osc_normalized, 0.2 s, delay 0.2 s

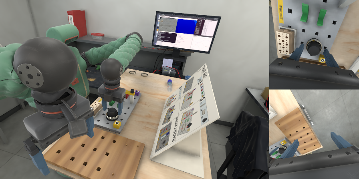R 628 -686 1276, 0 0 -100, -31 -95 0, 110. L 598 -368 1138, 0 0 -100, 100 -6 0, 68. Base. Camera 817 -861 1581, -20 83 -52, 96 27 6

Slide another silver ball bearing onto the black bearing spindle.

[-0.002, -0.001, 0.001, 0.000, 0.000, 0.000, -1.00, -0.027, 0.205, 0.173, 0.000, 0.000, 0.000, -0.41, 0.000, 0.000, 0.000]
